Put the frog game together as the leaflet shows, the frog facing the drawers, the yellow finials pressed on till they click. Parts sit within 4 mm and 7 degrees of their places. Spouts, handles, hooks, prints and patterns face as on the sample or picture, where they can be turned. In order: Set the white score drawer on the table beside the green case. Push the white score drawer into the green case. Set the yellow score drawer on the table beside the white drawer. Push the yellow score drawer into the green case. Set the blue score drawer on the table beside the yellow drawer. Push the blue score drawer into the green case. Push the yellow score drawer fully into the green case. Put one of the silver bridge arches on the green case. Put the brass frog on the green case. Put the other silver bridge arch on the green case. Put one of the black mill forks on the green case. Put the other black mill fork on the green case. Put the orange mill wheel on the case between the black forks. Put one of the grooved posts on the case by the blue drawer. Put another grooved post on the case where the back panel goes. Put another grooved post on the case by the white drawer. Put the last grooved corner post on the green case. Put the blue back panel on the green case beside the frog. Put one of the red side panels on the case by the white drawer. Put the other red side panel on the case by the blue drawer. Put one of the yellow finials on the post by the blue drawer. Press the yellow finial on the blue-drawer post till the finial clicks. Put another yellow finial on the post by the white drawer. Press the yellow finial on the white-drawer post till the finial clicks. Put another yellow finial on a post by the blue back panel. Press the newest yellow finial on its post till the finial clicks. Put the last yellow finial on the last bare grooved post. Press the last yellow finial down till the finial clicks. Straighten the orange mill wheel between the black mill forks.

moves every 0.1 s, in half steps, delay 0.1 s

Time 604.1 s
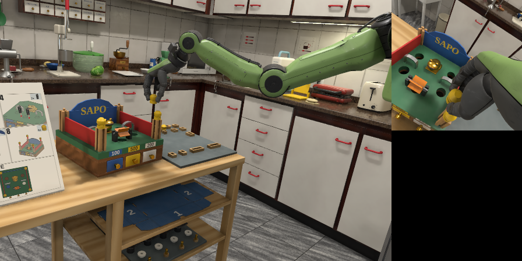C517 R469553504494598483418505557018t515528624i524561625m506561624r490542556e564526491

R468524443500482502500t502512497r500501500
R480526454500486500500
R490516475500492500500m499496499
R497504492
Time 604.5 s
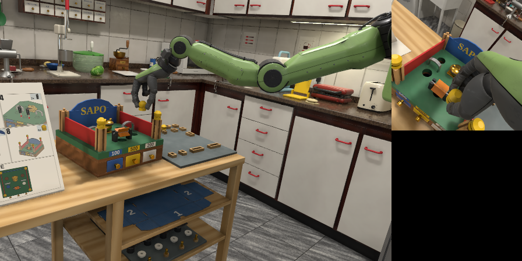C517 R463558493496598483411504546018t515528624i524561625m506561624r490543556e560522484

hold
R500500500
B501500499
B509500494
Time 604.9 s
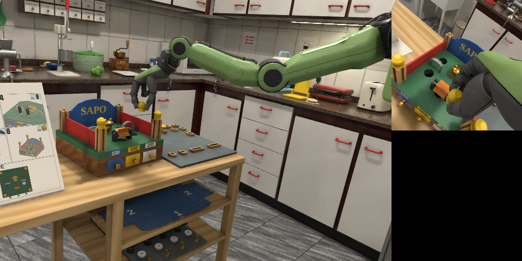C517 R463558493496598483411504546018t515528624i524561625m506561625r490543556e560522484

B522500485
B536499471
R492508503 B547498458
B555497453
